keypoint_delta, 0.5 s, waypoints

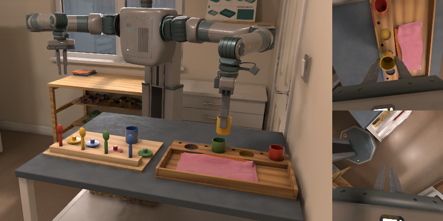R -527 316 1600, 0 100 -1, -89 0 -46, 16. L 214 368 1036, -1 100 1, -25 1 -97, 49. Base. Camera 505, 1 30 95, 100 -3 0

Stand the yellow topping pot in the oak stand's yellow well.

R500500500496500498504500502 L579534480503500501501502492 B500500500
